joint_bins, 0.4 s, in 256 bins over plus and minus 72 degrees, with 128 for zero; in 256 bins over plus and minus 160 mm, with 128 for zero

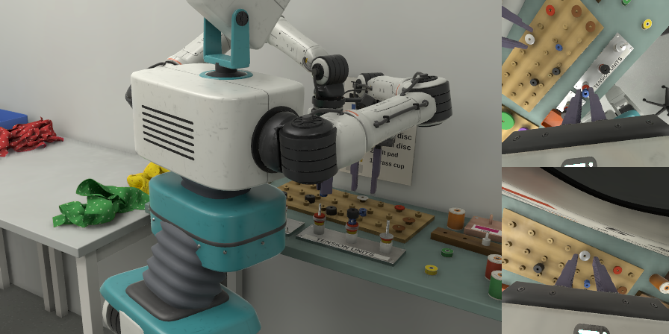R joints 98 6 -100 69 -79 84 -145, 513 3 52, -1 0 -100, 45 -89 0, 37. L joints 123 3 -103 107 -60 71 -112, 303 -51 119, 0 0 -100, -45 -89 0, 17. Torso joints 316. Base. Camera -616 -873 585, 62 72 -33, 76 -65 0

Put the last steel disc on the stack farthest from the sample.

128 127 128 127 128 128 128 74 128 128 128 128 128 128 128 20 128 128 128 128
